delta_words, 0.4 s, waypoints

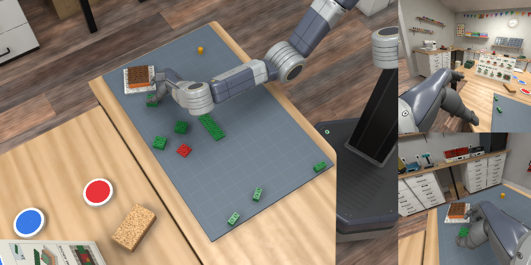R -181 1063 797, -70 71 8, 10 0 99, 30, tips 15 15 125, 15 78 126, 6 43 74, -10 40 66, -21 39 60. L 406 839 479, -76 64 -4, 21 30 93, 96, tips 15 12 123, 21 -106 124, 4 -106 125, -13 -107 122, -28 -104 102. Base. Camera 1125, -3 85 52, 100 4 0

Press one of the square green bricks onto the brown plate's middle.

R right 1 down 5 near 2 tipaway 0 close 6t500503500i501497500m500500500r500500500l500499500 L left 1 tipaway 0 B499500500
